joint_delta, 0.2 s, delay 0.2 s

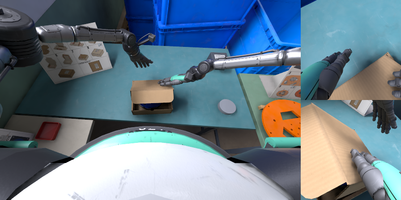R joints 89 48 -128 101 108 -25 -3, 375 -122 144, -39 11 -91, 68 70 -21, 30, tips 55 104 74, 27 144 96, 5 154 101, -18 145 97, -40 123 85. L joints 84 21 -115 69 102 -50 48, 490 28 171, -54 -23 -81, -84 10 53, 30, tips 56 -104 74, 27 -144 97, 4 -154 102, -18 -145 97, -40 -122 85. Torso joints 443. Base. Head 0 63. Camera 64 0 682, 45 0 -89, 0 -100 0

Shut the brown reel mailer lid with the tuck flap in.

R501496498499498497504498t500500501i500498503m500499502r500500500l500500499 L473410518350529441527499t500500500i500500500m500501500r500500500l500501501 B500500500
